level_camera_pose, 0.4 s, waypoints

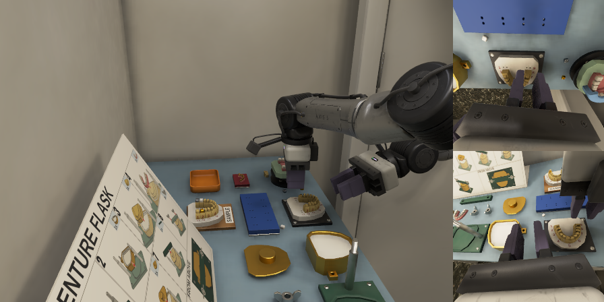R 239 393 720, -91 36 -22, -22 5 97, 21. L 158 425 813, 3 100 0, 8 0 100, 18. Base. Camera 501, 0 39 92, 100 1 0
R560598430409536478478505597021 L540606453503600500508500600018 B500500500

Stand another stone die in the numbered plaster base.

R559598425410536474473505596021 L538606448503600500503500600018 B500500475
